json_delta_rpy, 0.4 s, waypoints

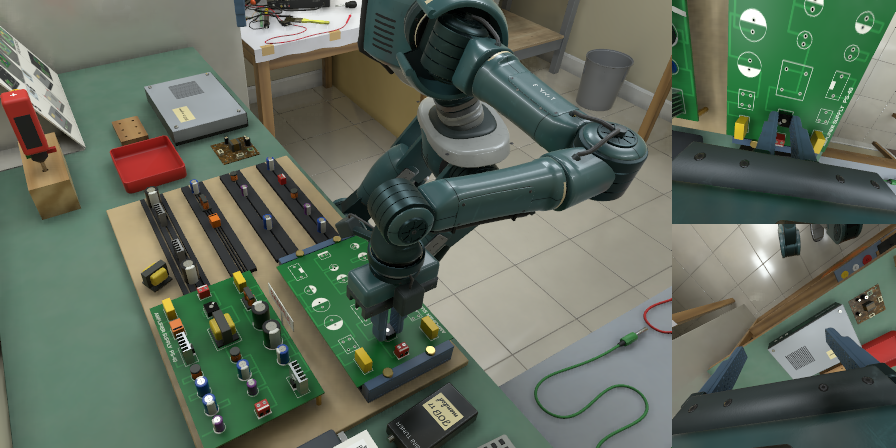R 401 -229 218, 0 0 -100, 0 100 0, 110. L 229 590 62, 0 0 -100, -93 -36 0, 18. Base. Camera 372 1035 656, -12 -74 -66, -99 15 0

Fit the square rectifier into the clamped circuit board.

{"right": {"position": {"x": 0.1, "y": 0.1, "z": 0.0}}, "left": {"position": {"x": 0.0, "y": 0.0, "z": -2.0}, "grip": 0.25}, "base": {"forward": 0.0, "left": 0.1, "turn_left": 0.0}}
